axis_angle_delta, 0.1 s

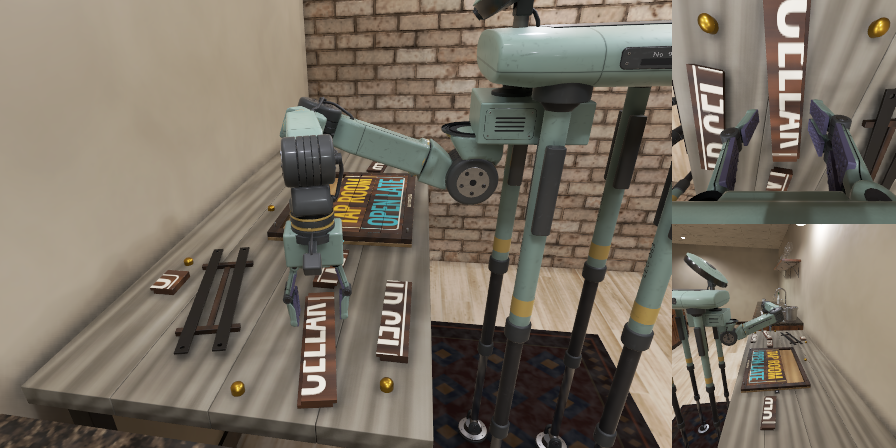R 481 418 65, 0 -1 -100, 98 20 -1, 64. Base. Camera 332 964 479, 19 -89 -42, -98 -19 -4

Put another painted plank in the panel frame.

position: 0.0 0.6 -0.6; rotation: 0.58 -0.56 0.59 0.8
base: 0.0 0.0 0.0
